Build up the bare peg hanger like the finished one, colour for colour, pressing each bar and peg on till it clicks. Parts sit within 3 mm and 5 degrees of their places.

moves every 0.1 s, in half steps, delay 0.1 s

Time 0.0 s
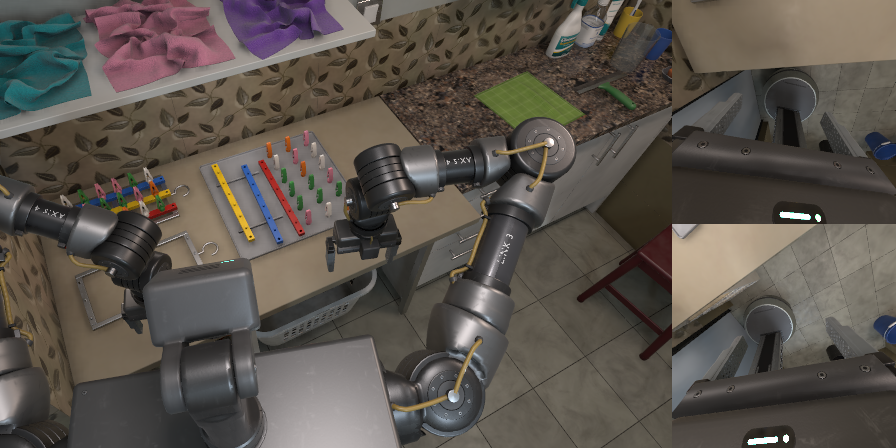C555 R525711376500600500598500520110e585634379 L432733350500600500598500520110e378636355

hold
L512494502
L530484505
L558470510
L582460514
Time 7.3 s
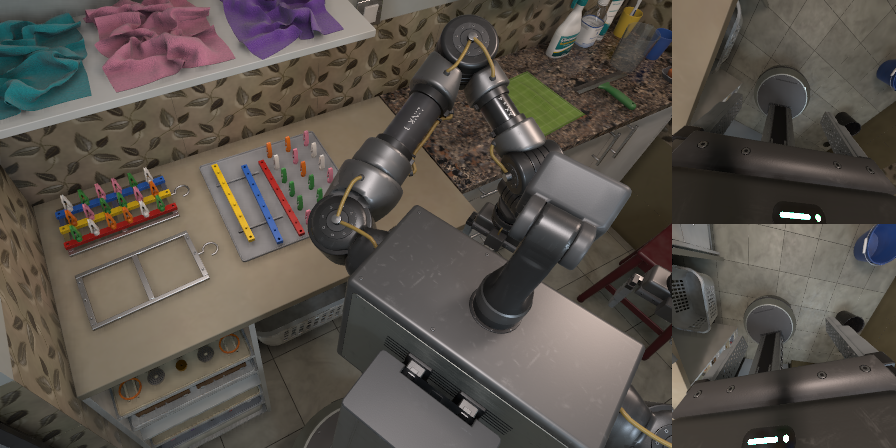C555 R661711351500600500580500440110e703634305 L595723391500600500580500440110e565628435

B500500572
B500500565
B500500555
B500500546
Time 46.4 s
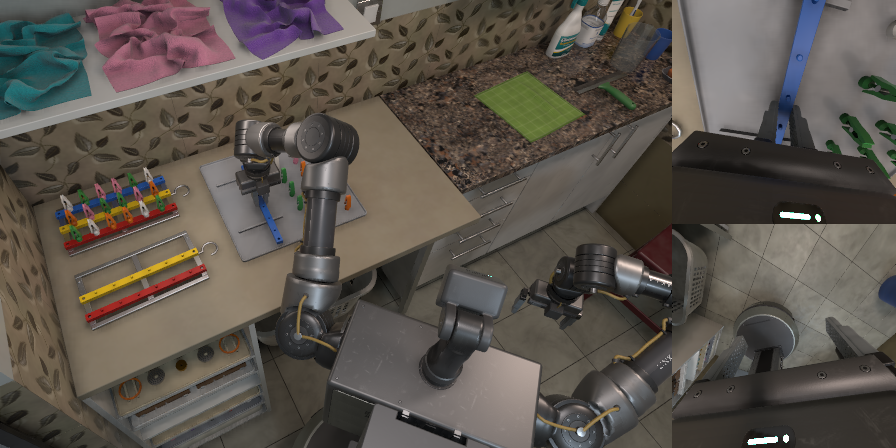C555 R645777379500600500594500466110e698701351 L463776463500600500590500543017e507676426

L494472496e490480486
L480462485
L463458475500494500500
L449464469498480500500
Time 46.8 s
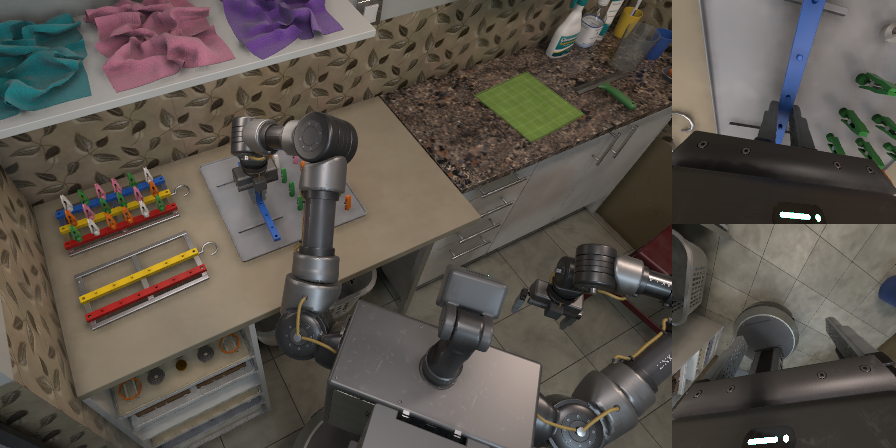C555 R645777379500600500594500466110e698701351 L461770461500600501590500543017e506673423

L443470465498468500500
L441474462500462500500
L441472460500460500500
L441472462500460500500
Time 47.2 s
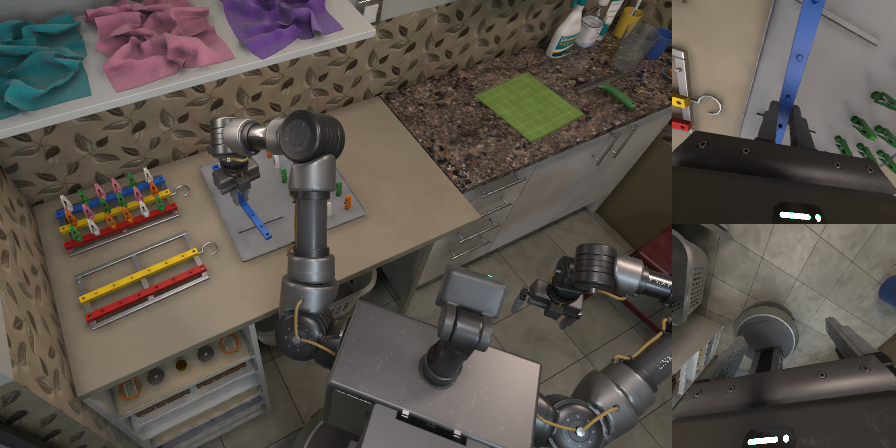C555 R645777379500600500594500466110e698701351 L450764454500600500579500562017e500668420

L441472464500460500500e455474475
L441474462500460500500
L441478462500460500500
L441486462500460500500
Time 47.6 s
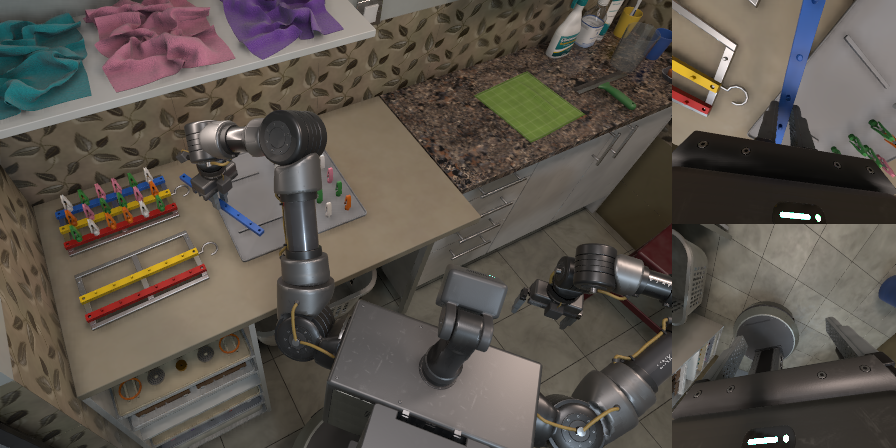C555 R645777379500600500594500466110e698701351 L438759446500600500558500581017e491663415

L441494464500460500500
L441498464500462500500
L441500462498462500500
L441500462500460502500
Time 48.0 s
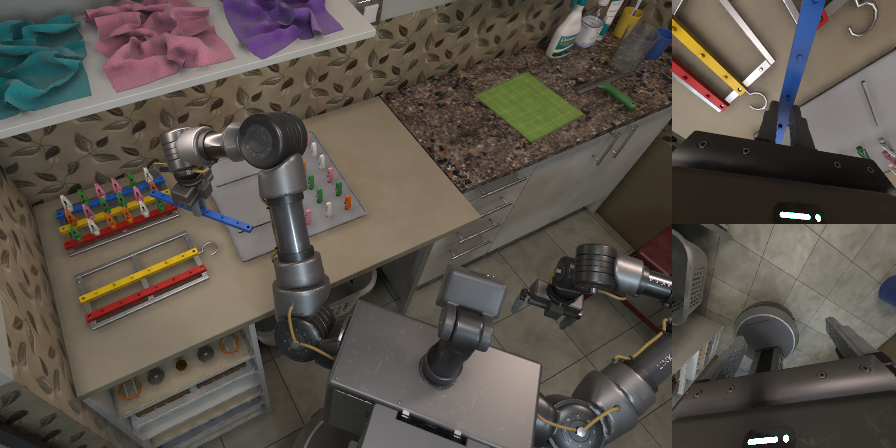C555 R645777379500600500594500466110e698701351 L427757440500600500537499593017e482662411

L443500463500460502500e455496479
L443500463500462500500
L441500462500462500500
L441506462500460500500
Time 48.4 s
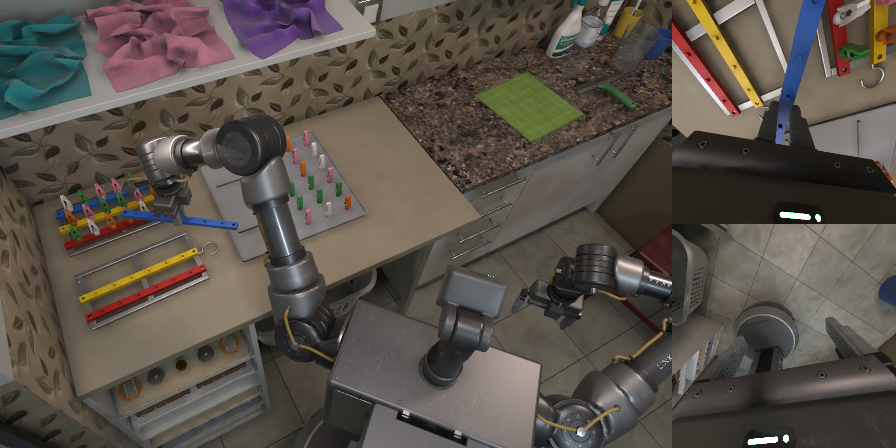C555 R645777379500600500594500466110e698701351 L414757431500600500507500600017e472661407

L441514462500460500500
L441524464500460502500
L441530464500460502500
L441534462500460500500
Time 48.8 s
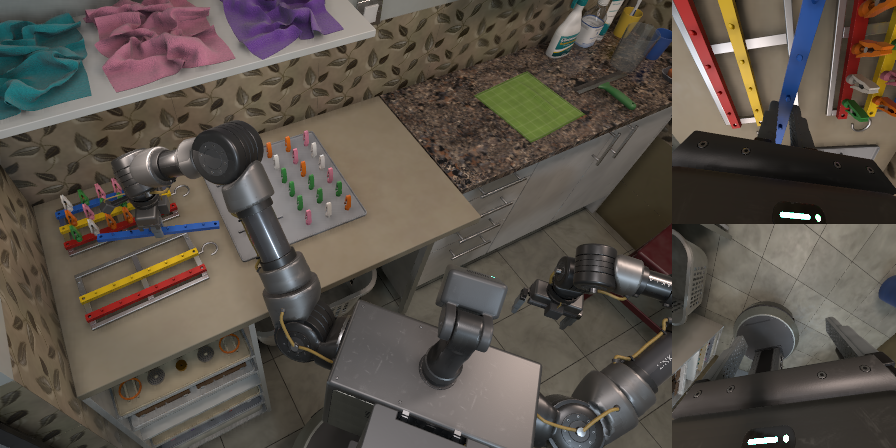C555 R645777379500600500594500466110e698701351 L402761423500600500479500598017e462663403

L441536462500460500500e439520476
L441536462500462500500
L449536467500470502500
L463538475500484502500
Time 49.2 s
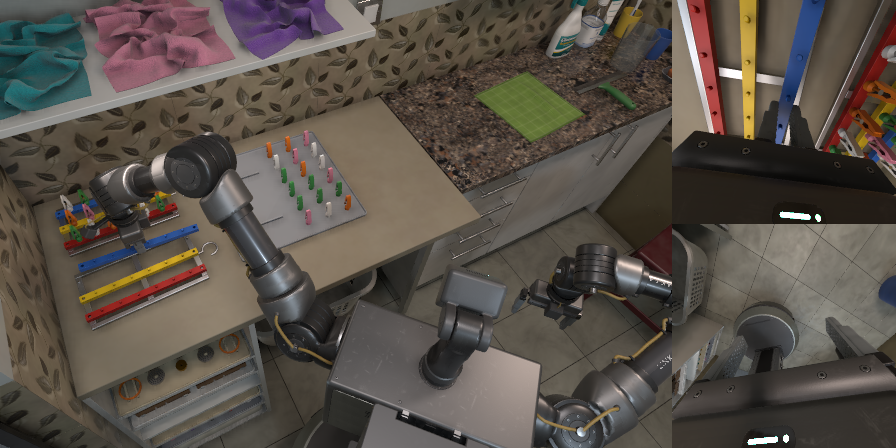C555 R644777379500600500594500466110e698701351 L390768416501600500453500588017e450667399

L478532485
L490516494500500500500
hold
hold
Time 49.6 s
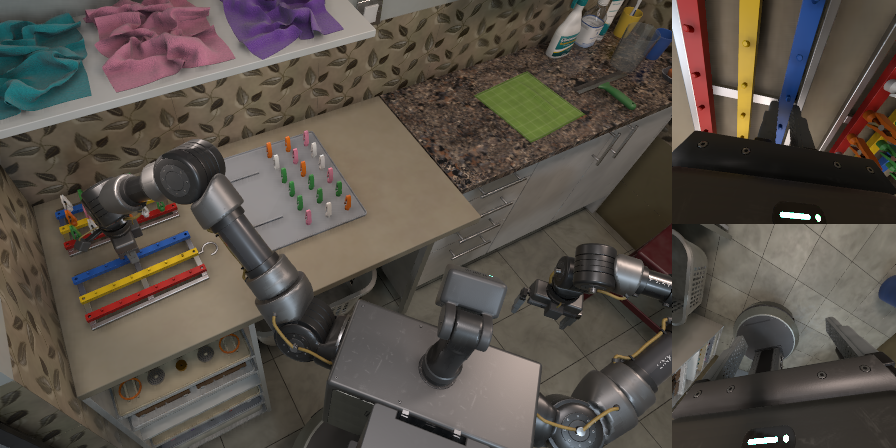C555 R644777379500600500594500466110e698701351 L386774413500600500449500586017e444672399

hold
hold
hold
L500502502
L500502502500498500500
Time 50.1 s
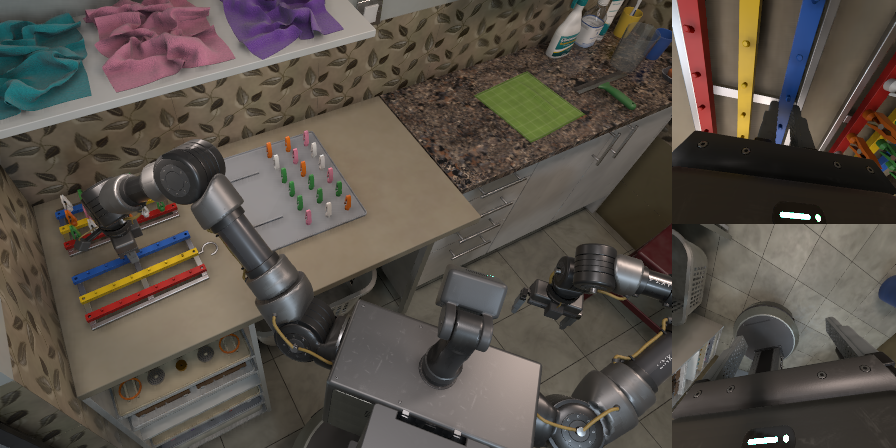C555 R645777379500600500594500466110e698701351 L386773413500600500450500586017e444672399

L500504502
L500506502
L500510500
L500512500
